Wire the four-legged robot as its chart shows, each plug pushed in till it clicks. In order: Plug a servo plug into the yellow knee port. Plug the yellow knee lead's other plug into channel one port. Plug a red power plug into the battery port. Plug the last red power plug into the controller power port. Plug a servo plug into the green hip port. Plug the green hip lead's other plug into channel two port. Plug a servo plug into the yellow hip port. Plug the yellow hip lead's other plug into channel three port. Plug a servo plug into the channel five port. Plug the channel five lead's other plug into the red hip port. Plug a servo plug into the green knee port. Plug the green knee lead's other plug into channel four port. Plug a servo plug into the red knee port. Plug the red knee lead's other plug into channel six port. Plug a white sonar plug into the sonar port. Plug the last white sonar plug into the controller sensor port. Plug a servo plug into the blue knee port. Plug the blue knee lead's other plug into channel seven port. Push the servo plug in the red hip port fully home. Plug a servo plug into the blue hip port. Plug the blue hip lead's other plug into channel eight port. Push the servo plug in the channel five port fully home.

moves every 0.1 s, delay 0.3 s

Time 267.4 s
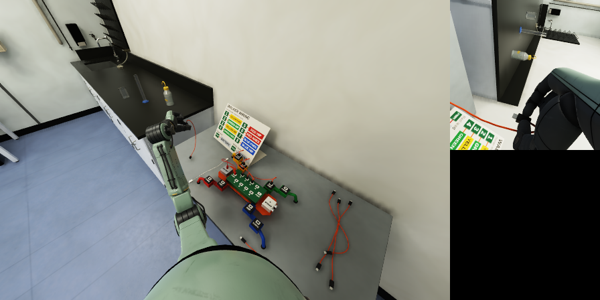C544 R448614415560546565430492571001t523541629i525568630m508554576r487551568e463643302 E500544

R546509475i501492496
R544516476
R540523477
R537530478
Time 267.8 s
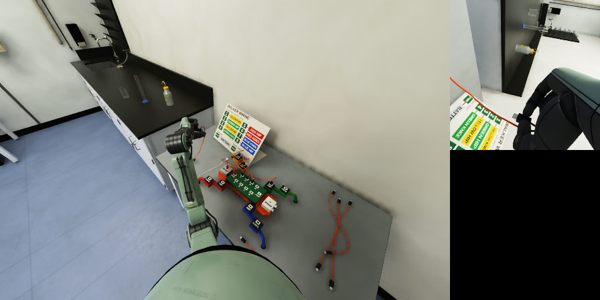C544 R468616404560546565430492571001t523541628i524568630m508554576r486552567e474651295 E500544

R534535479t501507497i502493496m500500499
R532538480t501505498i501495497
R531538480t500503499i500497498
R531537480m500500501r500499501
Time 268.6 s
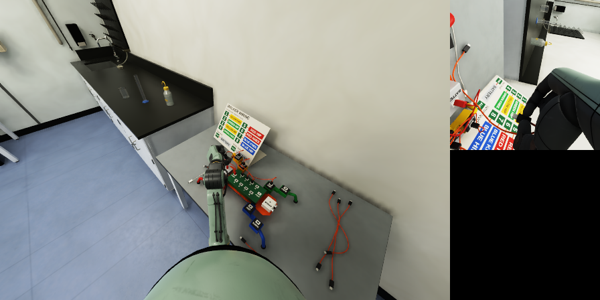C544 R499644385561546565430492571001t522541629i524569630m508554576r487551568e492667262 E500544

R519529488
R515528491
R510526494
R504523497
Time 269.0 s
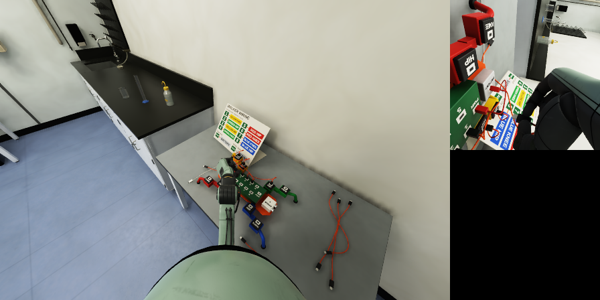C544 R510658378561547564430492571001t522541629i525569630m508554578r487551568e494669246 E500544

R501519499
R500510500
hold
hold
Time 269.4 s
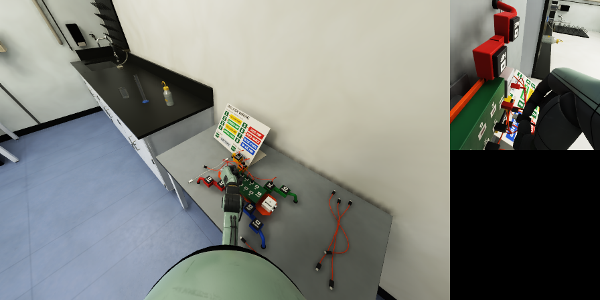C544 R513669375561546564430492571001t522541629i525569630m508554578r487551568e494669238 E500544

hold
hold
hold
hold
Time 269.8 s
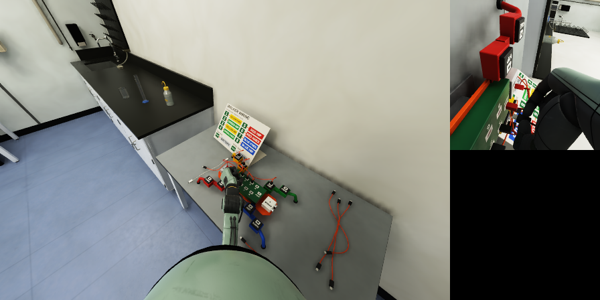C544 R514670375561546564430493571001t522541629i525569630m508554578r487551568e494669237 E500544

R499499501
hold
R500500500
hold
R500501499
R499505499500501497500
R499508499500502493500
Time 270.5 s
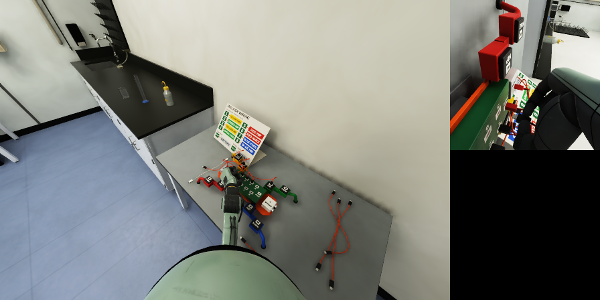C544 R513670376561546564430493571001t522541629i525569630m508554578r487551568e494669238 E500544

R498509498501502492500
R498508498501501494500
R499507499
R500507500500500499500
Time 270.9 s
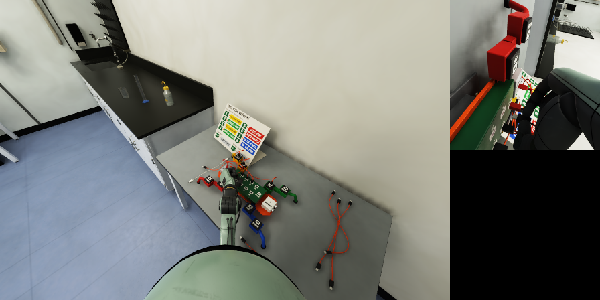C544 R513672375565542563431497573001t522541629i525569630m508554578r487551568e494669237 E500544

R500506500
R500504500
R500502500
R500502500
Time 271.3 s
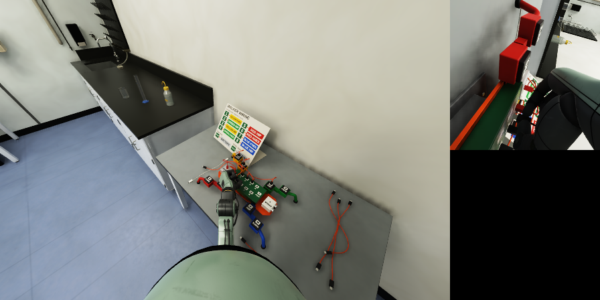C544 R513676375567539563432500573001t522541629i525569630m508554578r487551568e494669235 E500544

R500503500
hold
R500502500t501504498r500500501
Rt502505498
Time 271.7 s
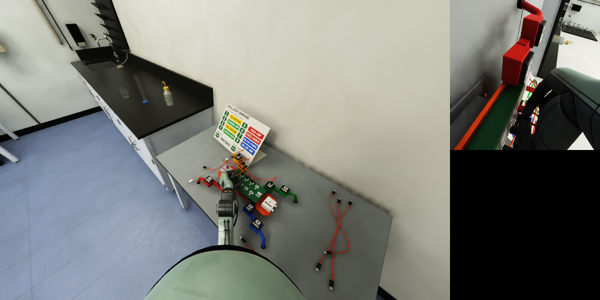C544 R513677375567539563432499573001t522541629i525569630m508554578r487551568e494669234 E500544

Ri501495498m500500499r500501500
Rt502506497i501494497r500501499
Rt502507497i501493497
Rt502508496i501492496m500500499r500500499
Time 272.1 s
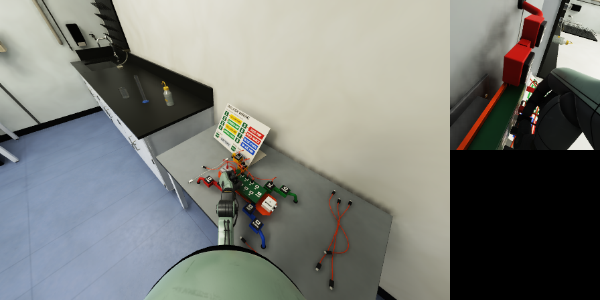C544 R513677375567539563432499573001t522541628i525569630m508554578r487551569e494669234 E500544

Rt502508497
hold
hold
hold
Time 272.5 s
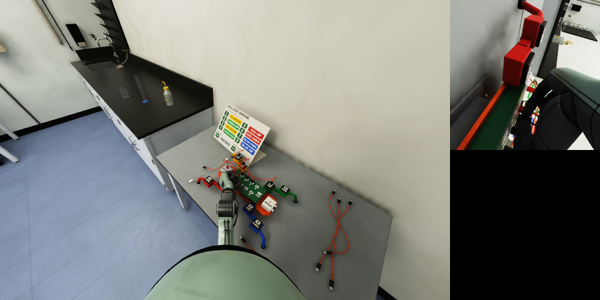C544 R513677375567539563432499573001t522541628i524569630m508554576r487552568e494669234 E500544

hold
R501503501t502512494i502489494
R501505501t502513494i502488494
R501507500i503487493
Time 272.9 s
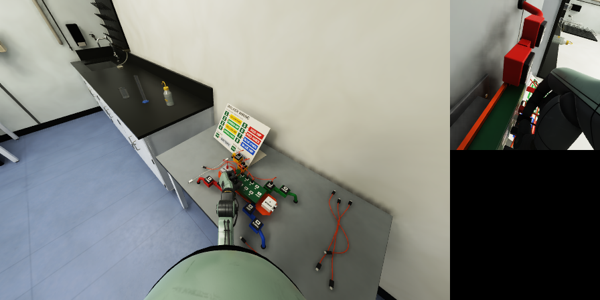C544 R513677375567539563432499573001t522541628i524569631m508554576r487552568e494669234 E500544

R501509500t503514494
R501509500
R501508500t504512494
R502507500
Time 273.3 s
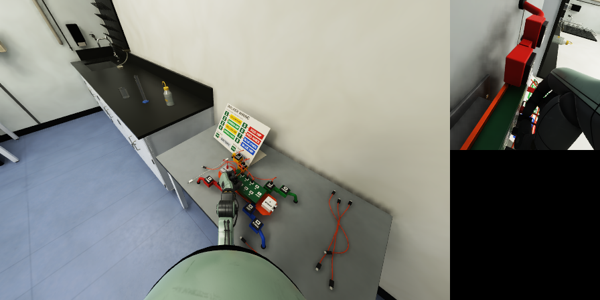C544 R513678375567539563432499573000t521542628i526569631m508554576r487552568e494669234 E500544

hold
hold
hold
hold
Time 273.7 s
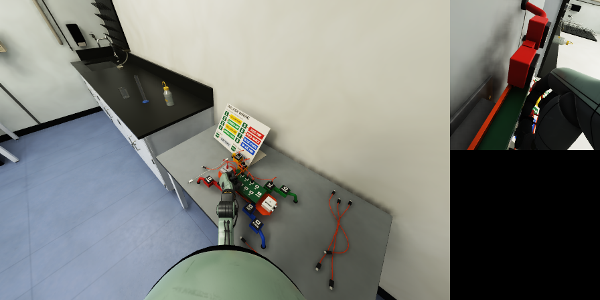C544 R513679375567539563432499573000t521543628i527569631m508554576r487552568e494669234 E500544

R501501500
R500498500
R500498500
Rt504510495
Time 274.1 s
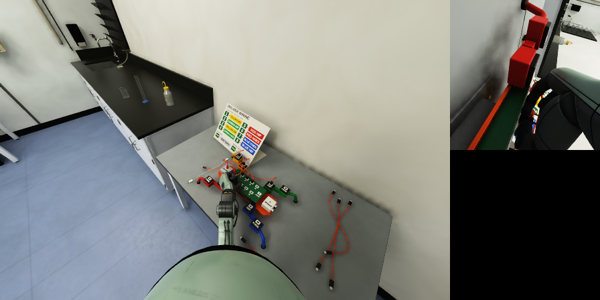C544 R513679375567539563432499573000t521543628i527569631m508554576r487552568e494669234 E500544

Rt504506497i499491495m500501499r500500499
Rt503505498i498493496
hold
Ri500495497
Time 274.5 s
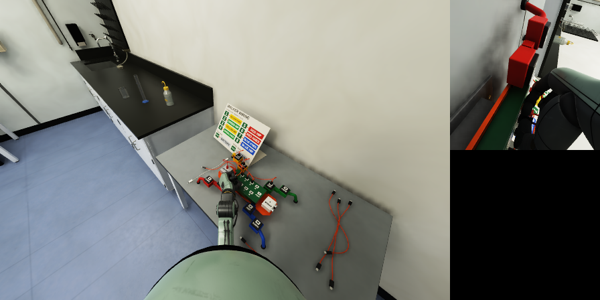C544 R513679375567539563432499573000t523542628i527568631m508554576r487552568e494669234 E500544

hold
hold
hold
hold
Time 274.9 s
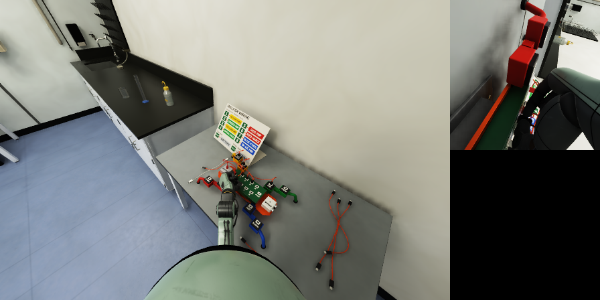C544 R513679375567539563432500573001t524541629i524568631m508555575r487552567e494669234 E500544

hold
hold
hold
hold
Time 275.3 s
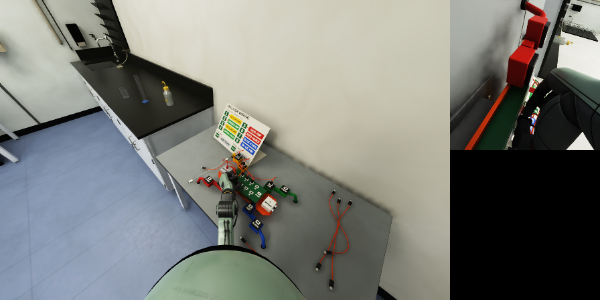C544 R513679375567539563432500573001t524541629i524568630m508555575r487552567e494669234 E500544

hold
hold
hold
hold
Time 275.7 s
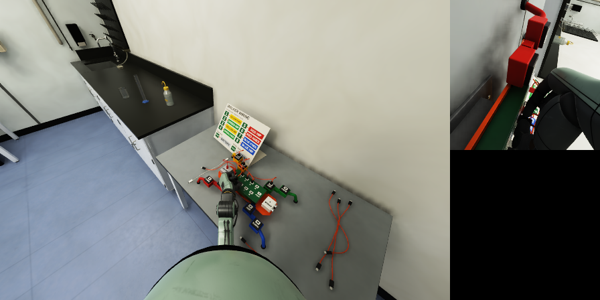C544 R513679375567539563432500573001t524541629i524568630m508555575r487552567e494669234 E500544

hold
hold
hold
hold
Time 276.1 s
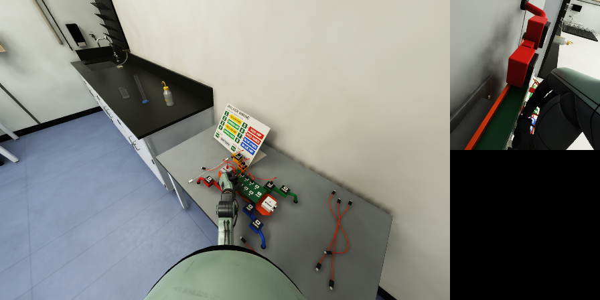C544 R513679375567539563432500573001t524541629i524568630m508555575r487552567e494669234 E500544

Rt500504499i500497499
Rt500501500i500499500
Rt500499500i500501500
hold
Rt500498500i500502500
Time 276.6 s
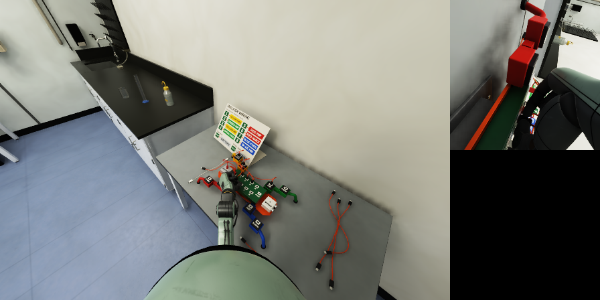C544 R513679375567539563432500573001t524541629i524568631m508555575r487552567e494669234 E500544

hold
Rt500495500i499505500
Rt500493500i499508500m500499506r500498505
Rt499495500m500499507r500496508
Rt499499500m500497509r500497508
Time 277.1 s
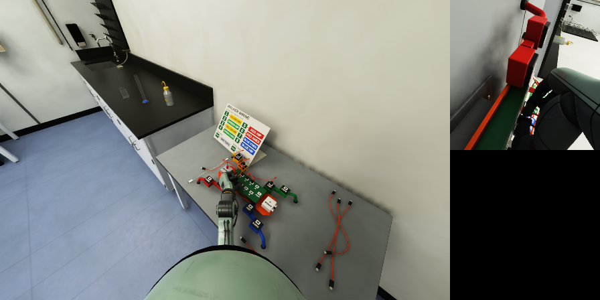C544 R513679375567539563432499573004t524539629i524570631m508555575r487552567e494669234 E500544

Rm500499508r500499507
Rm500500506r500500505
Rt499500500m500501504
Rr500500502
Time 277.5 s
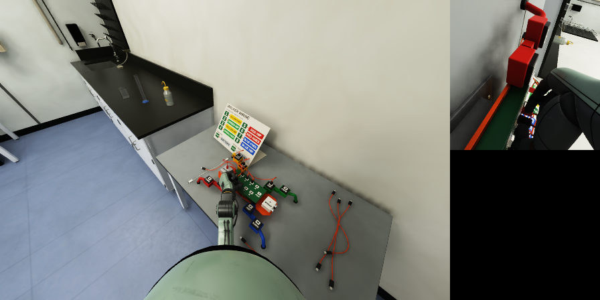C544 R513679375567539563432499573012t523534629i523578631m508552584r487548575e494669234 E500544

R497498497
R489493490
R484483485499501503500
R485468486498502508500
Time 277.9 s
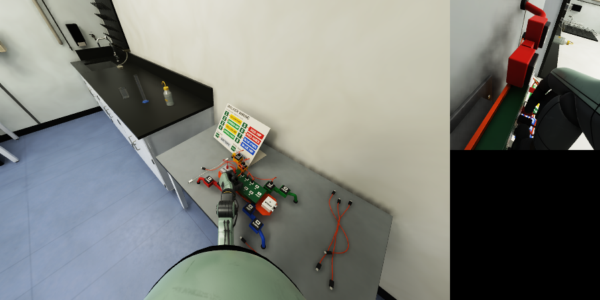C544 R513678375567539563432499573012t522534629i523578631m508553589r487548579e494669234 E500544

R486461494497503515500
R483463507496505522500
R480469519495506526500
R478478525494507528500
